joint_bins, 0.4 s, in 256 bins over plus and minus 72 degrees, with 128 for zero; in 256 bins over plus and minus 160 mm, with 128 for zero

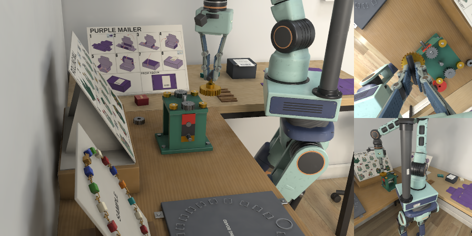R joints 42 24 101 123 -26 65 -11, 272 236 269, 0 -1 -100, 99 -12 0, 12. Torso joints 388. Base. Camera 193 1386 633, 14 -90 -41, -99 -16 3

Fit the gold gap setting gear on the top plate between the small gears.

129 148 120 122 107 138 85 0 128 128 128 128
